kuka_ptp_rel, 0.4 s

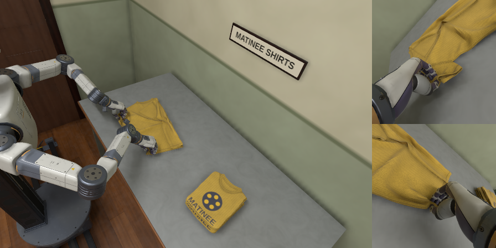R joints 78 42 -95 97 44 -62 72, 623 -177 15, 0 0 -100, 100 -5 0, 3, tips 16 41 121, 21 58 124, 4 60 124, -12 58 121, -27 60 109. L joints 73 42 -92 112 36 -74 82, 546 127 15, 0 0 -100, -100 -3 0, 5, tips 16 -41 121, 21 -59 124, 4 -62 124, -13 -60 122, -28 -62 109. Torso joints 634. Base. Camera 391 -936 1026, 36 60 -71, 89 -44 8

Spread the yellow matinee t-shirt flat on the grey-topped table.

R: PTP_REL {A1 0.01, A2 -0.38, A3 0.13, A4 -0.88, A5 0.31, A6 0.27, A7 -0.51}
R: GRIP(0.5)
R: SET_thumb({thumb_x 0.0, thumb_y 1.2, thumb_z 0.1})
R: SET_index({index_x 0.1, index_y -2.0, index_z -0.5})
R: SET_middle({middle_x 0.0, middle_y -1.6, middle_z 0.0})
R: SET_ring({ring_x 0.0, ring_y -2.3, ring_z -0.1})
R: SET_little({little_x 0.0, little_y -2.4, little_z -0.2})
L: PTP_REL {A1 0.03, A2 -0.25, A3 0.17, A4 -1.01, A5 0.27, A6 0.51, A7 -0.61}
L: GRIP(0.0)
L: SET_thumb({thumb_x 0.1, thumb_y -2.6, thumb_z 0.1})
L: SET_index({index_x 0.0, index_y 1.1, index_z -0.1})
L: SET_middle({middle_x 0.0, middle_y 1.5, middle_z -0.1})
L: SET_ring({ring_x 0.0, ring_y 1.7, ring_z 0.0})
L: SET_little({little_x -0.1, little_y 1.5, little_z 0.0})
